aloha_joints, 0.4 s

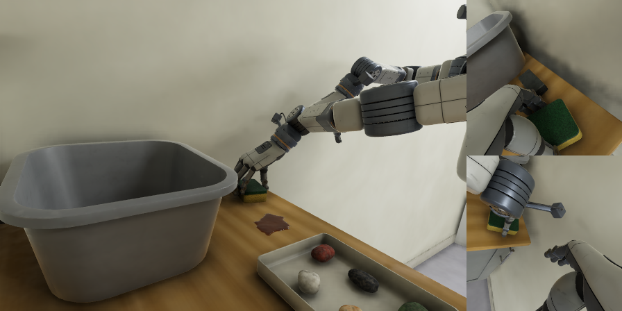R joints 91 91 -89 139 -117 67 -127, 369 -262 157, 0 0 -100, 100 0 0, 96, tips 15 -12 123, 21 106 124, 4 106 125, -13 107 122, -28 104 102. L joints 73 -18 -94 46 38 -77 106, 541 -127 28, 9 -14 -99, -87 -49 -1, 77, tips 15 0 126, 21 -91 126, 4 -94 125, -12 -95 122, -27 -84 109. Torso joints 637. Camera 451 561 290, 20 -95 -25, -97 -22 6
[1.267, -0.307, -1.646, 0.796, 0.660, -1.340, 1.854, 0.81, 0.015, 0.000, 0.126, 0.021, -0.091, 0.126, 0.004, -0.094, 0.125, -0.012, -0.095, 0.122, -0.027, -0.084, 0.109, 1.587, 1.591, -1.553, 2.422, -2.047, 1.173, -2.214, 1.00, 0.015, -0.012, 0.123, 0.021, 0.106, 0.124, 0.004, 0.106, 0.125, -0.013, 0.107, 0.122, -0.028, 0.104, 0.102, 0.637]

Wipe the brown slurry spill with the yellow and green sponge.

[1.265, -0.304, -1.647, 0.801, 0.659, -1.341, 1.857, 0.53, 0.015, -0.012, 0.124, 0.021, -0.075, 0.126, 0.004, -0.075, 0.125, -0.012, -0.076, 0.122, -0.027, -0.079, 0.109, 1.587, 1.591, -1.553, 2.422, -2.047, 1.173, -2.214, 1.00, 0.015, -0.012, 0.123, 0.021, 0.106, 0.124, 0.004, 0.106, 0.125, -0.013, 0.107, 0.122, -0.028, 0.104, 0.102, 0.637]
